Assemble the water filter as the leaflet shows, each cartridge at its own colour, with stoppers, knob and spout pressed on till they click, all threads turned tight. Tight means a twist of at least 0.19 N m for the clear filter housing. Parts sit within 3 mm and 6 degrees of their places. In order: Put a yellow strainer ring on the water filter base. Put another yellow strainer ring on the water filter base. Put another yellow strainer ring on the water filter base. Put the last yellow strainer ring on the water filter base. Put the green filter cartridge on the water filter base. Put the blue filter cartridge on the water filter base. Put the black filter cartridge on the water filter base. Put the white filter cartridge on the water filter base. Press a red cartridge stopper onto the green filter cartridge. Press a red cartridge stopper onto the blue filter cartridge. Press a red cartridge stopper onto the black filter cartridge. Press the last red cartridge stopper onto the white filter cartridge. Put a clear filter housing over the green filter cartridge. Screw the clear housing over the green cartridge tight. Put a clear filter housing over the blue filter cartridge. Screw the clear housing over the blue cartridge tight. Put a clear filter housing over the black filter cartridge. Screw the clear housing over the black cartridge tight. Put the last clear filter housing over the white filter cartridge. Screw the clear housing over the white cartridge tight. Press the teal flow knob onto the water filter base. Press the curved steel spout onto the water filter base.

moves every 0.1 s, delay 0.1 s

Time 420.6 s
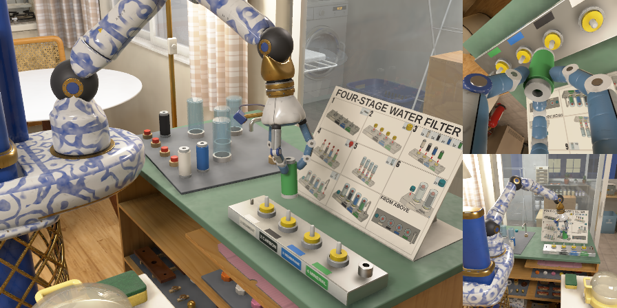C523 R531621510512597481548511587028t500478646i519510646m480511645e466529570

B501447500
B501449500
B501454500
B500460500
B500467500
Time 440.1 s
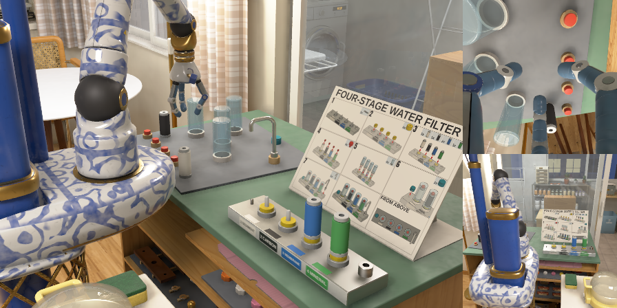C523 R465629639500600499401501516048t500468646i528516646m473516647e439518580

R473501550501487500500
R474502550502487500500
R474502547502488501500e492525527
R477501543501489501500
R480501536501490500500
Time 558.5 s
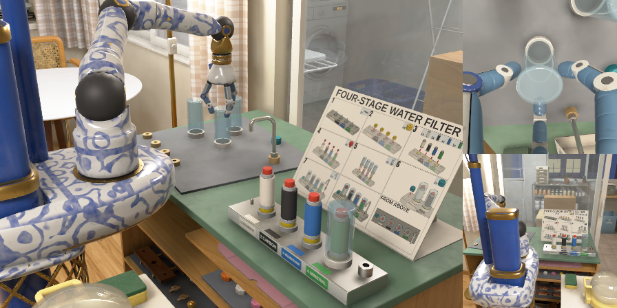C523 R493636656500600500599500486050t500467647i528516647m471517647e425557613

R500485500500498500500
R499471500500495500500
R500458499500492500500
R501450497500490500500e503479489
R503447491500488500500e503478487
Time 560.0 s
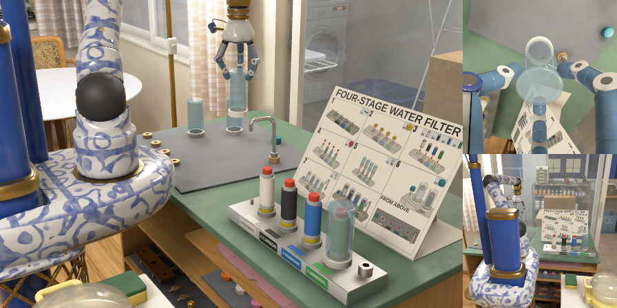C523 R506596612500600501591500541048t500468646i527516647m471516646e428525590

R518496445499487499500e511484477
R517496445499487499500e512485477
R517496445499487500500e514486477
R518496445499487500500e516488477
R518496446499487500500e517490477
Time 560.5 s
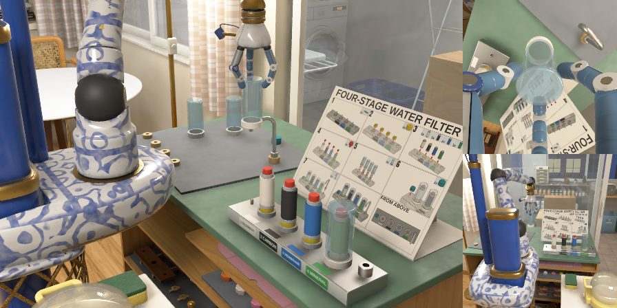C523 R514594583500600501579500562048t500468646i527516647m471516646e434516577

R518495446499487499500e517491477
R518496445500487499500e518493479
R518496445500487499500t500515495m520490492
R518496446499487500500
R518495446499487500500
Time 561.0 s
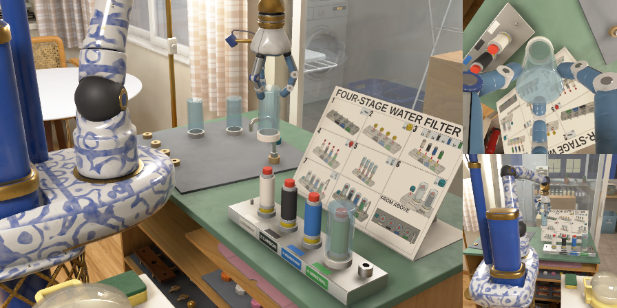C523 R523592554500600501561499579048t500468646i527516647m472516646e444512565

R518496446499487499500e524502488
R518496446500487499500e525504490
R518496446499487499500e528506489
R518496445499487499500e530507487
R518496446499487499500e531509485
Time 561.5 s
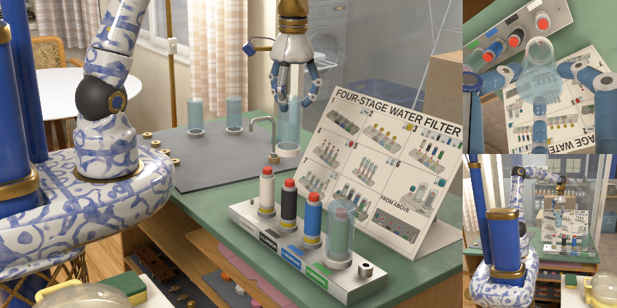C523 R532590525499600501540500591048t500468646i527515647m472516646e457513557

R518499447500487499500e533511483
R517504448500488499500
R515514456499489499500
R511522466499490499500
R506526482499493499500
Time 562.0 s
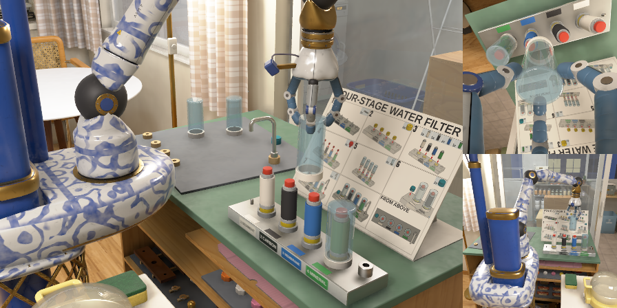C523 R540593499499600501519499598048t500468646i527515647m472516646e474519547

R502524494
R501515500
R501505501500500499500
hold
hold
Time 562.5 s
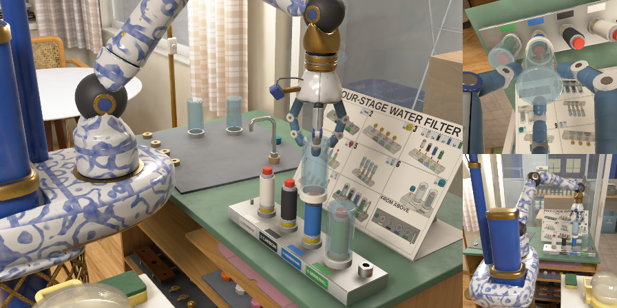C523 R541602496500600501514499599048t500468646i527515647m472516646e479522545

R500505501499500500500
R501513501
R501523501499500500500e507507506
R500531500e510509505
R500537501e511510503
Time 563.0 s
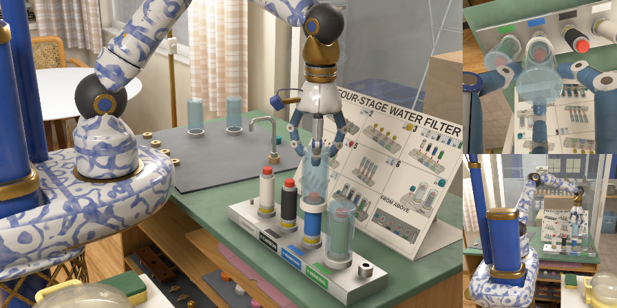C523 R541609496500600499514501599048t500468646i527515647m472516646e480524546

R500537500e512510501
R500530500e510509501
R499520500e507506501
R499510500
hold
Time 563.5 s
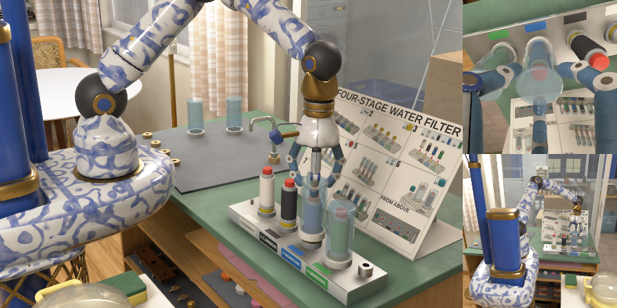C523 R541624496500600499514501599048t500468646i527515647m472516646e486529547

hold
hold
R500502500
R501504501
R501505500
R500505500
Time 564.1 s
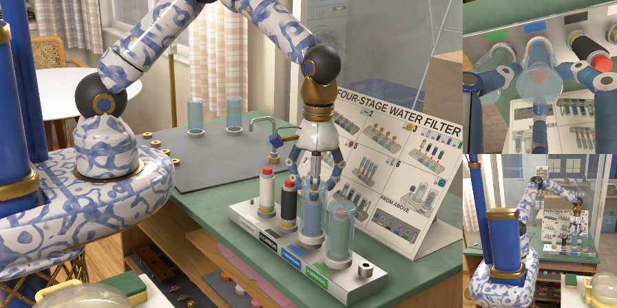C523 R542626496500600499514501599048t500468646i527515647m472516646e487529547

R500504500
R500502500501504499500
R500501501501523499500
R500501501501543500500e506510512
R501502501500554501500
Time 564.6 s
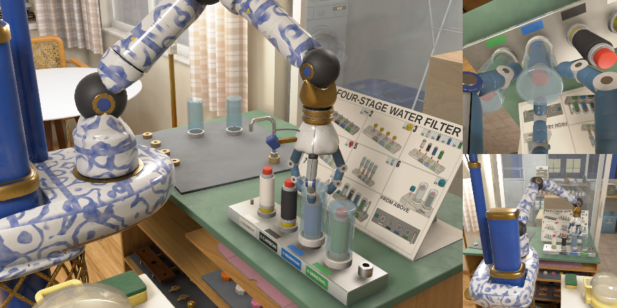C523 R541627496501600500536500593048t500468646i527515647m472516646e488530547

R501502500500557501500i480491492m519489492
R500501500501557500500e508514514
R500501500501556500500
R501501500500556500500
R501501500500557500500e508516514
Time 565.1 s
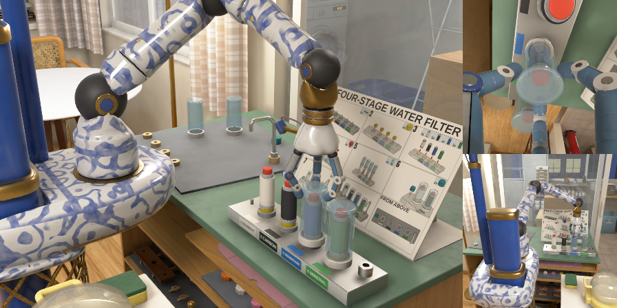C523 R542627496500600500598499519048t500468646i527515647m472516646e492537555

R500502500501557500500
R500502500501556500500e508517512
R500501500500556501500
R501501500500557501500
R500501500501557500500e507517509
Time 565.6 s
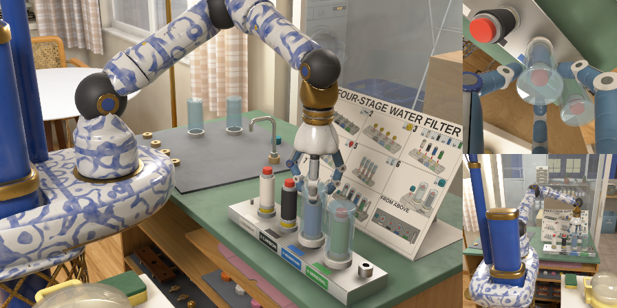C523 R542628496500600500567500426047t500469646i527515647m472516646e496545561

R500501500501556500500
R500501500500556500500
R500501500500557500500e506517507
R500501500501557500500
R500501500501556501500e506516505
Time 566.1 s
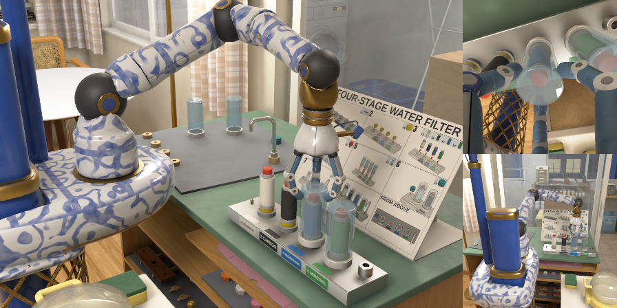C523 R542628496501600500470500405047t500469646i527515647m472516646e499553565

R500501500501556501500
R500501500500556500500i479491491m518488492e505515504
R500501500500556500500
R501501501501556500500e504514503
R500501501501556500500
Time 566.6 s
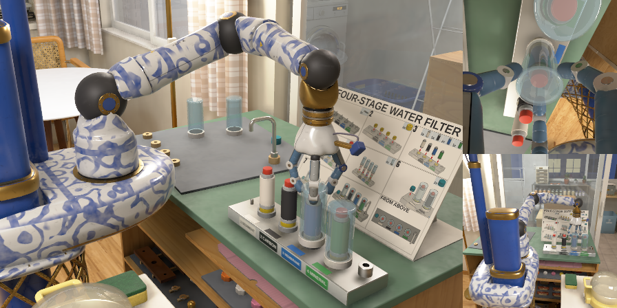C523 R542628496501600500403500477047t500469646i527516646m472516646e501561567

R500501501501552500500e503513503
R501501501501533500500
hold
hold
hold
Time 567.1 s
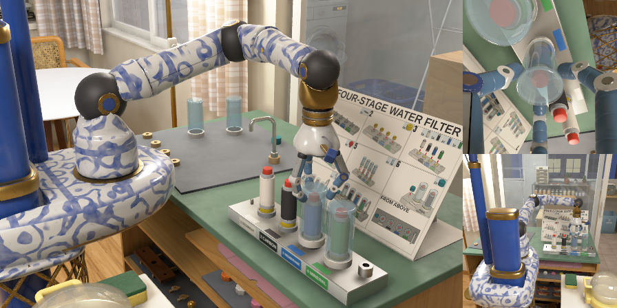C523 R541628496501600500407501536047t500469646i527516646m472516646e503566568

R500500500t500507498i490495497m510494497
R500499500500500500500t500499500i499500500m501500500
R500499500i501500500m499500500
Rt500499500i501501500m499501500
Rt500498500i501501500m498501500
R500499500500496500500t500498500i502501500m498501500
R500499500500477500500t500497500i503502500m497501500
R500500500500456500500t500497500m499500500e498491498
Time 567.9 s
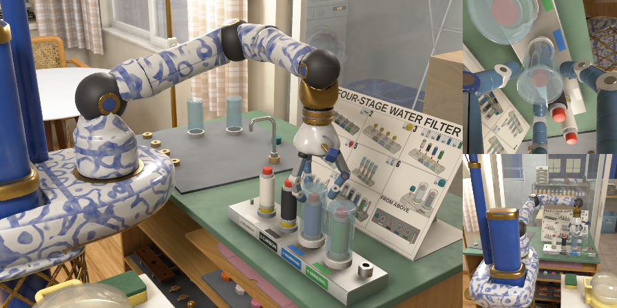C523 R541628496501600500405500531055t500465647i530518647m469518646e503565568

R500500500500446500500m499500500
R500499500499444499500m500501500e496488498
R499499500499444499500i501500500
R499499500499444500500e496487497
R500499499500444500500
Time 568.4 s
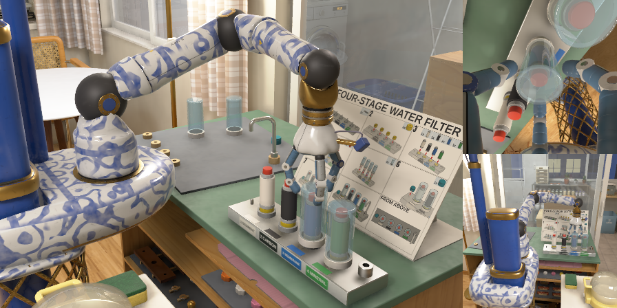C523 R541628496501600500422501437059t500463647i532519647m468519646e501559567

R500499500500444500500e496487495
R500499500500445499500
R500499501499445499500e495486495
R500499500499444500500
R500500500499444500500e494485493
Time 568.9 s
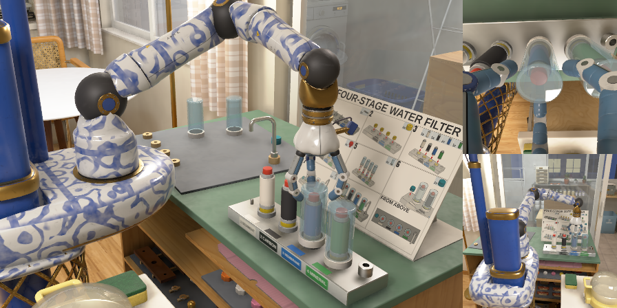C523 R541627496501600500513500401059t500462647i533519647m468519646e498551564

R500499500500444500500
R500499500500444500500e494485491
R500499500500444500500
R500499500500445499500e493485490
R500499500500445499500
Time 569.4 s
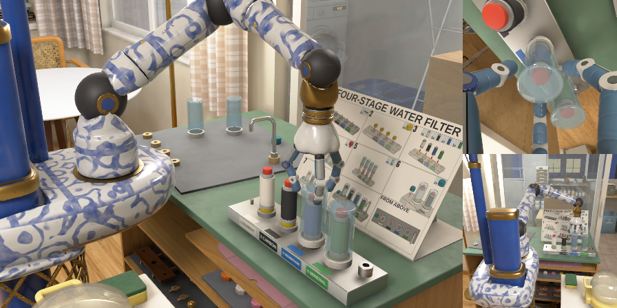C523 R542627496500600500592500461059t500462647i533519647m468519646e495543559

R500499500499444500500e493486489
R500499500499444500500
R500499500500444500500e493487488
R500499500500444500500
R500499500500445499500
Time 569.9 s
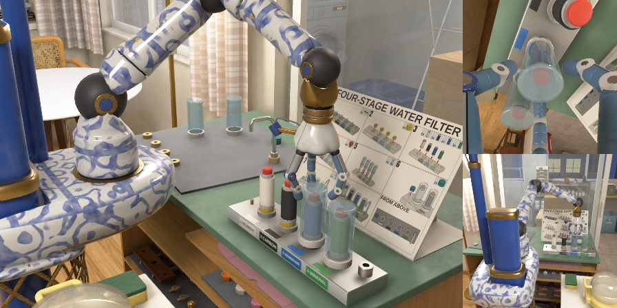C523 R541627496500600500581500559059t500462647i533519647m468519646e491535553

R500499500500445499500e492488487
R499499500499448500500
R500500501499467500500
R500499500500488500500
hold
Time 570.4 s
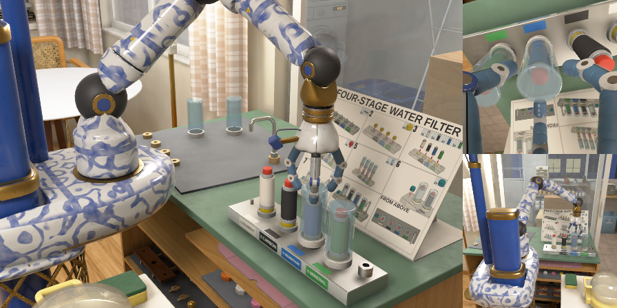C523 R542627496501600500514500599059t500463647i533519647m468519646e487529546

R500500500
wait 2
R500501500t500505500i496497500m504497500
R500502501
Rt500505500i496497500
Rt500501500i495498500m504498500
